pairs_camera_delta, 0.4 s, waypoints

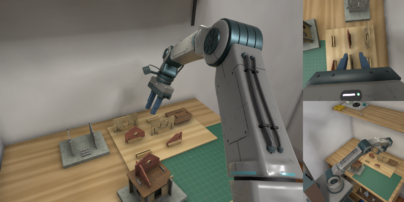R -2 31 847, -39 87 29, -45 -46 76, 35. Base. Camera 592, 1 -86 -51

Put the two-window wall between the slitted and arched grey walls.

position x=+74 y=+1 z=+23 rotation rx=+0.2 ry=+0.2 rz=-0.4 grip=-10 | base forward=+0 left=+0 turn_left=+0.0
